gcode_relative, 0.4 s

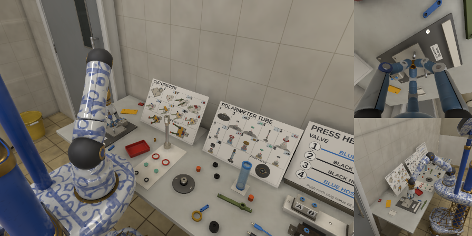R 406 367 891, 10 -2 -100, -50 86 -6, 8, tips 0 -12 146, 10 6 146, -10 6 146. Base. Camera -164 -531 1631, 66 49 -57, 61 -79 2

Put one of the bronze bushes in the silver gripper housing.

G91 G1 X0.1 Y0.1 Z-4.2 A-0.2 B0.1 C0.0 S0.0
